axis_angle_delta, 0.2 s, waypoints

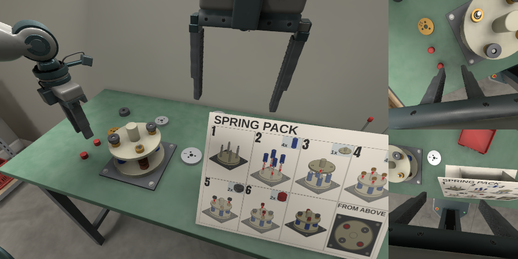R 440 44 338, 0 0 -100, 0 -100 0, 128. L 438 474 142, 0 1 -100, -30 -95 -1, 39. Base. Head 17 41. Camera 134 28 521, 72 22 -66, 29 -96 0

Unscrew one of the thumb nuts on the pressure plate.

right position: 0.0 0.0 0.0; rotation: 0.75 -0.66 0.05 0.1
left position: 0.2 -3.6 1.9; rotation: -0.01 0.01 -1.00 11.5; gripper: 4.3
base: 0.0 0.0 0.0
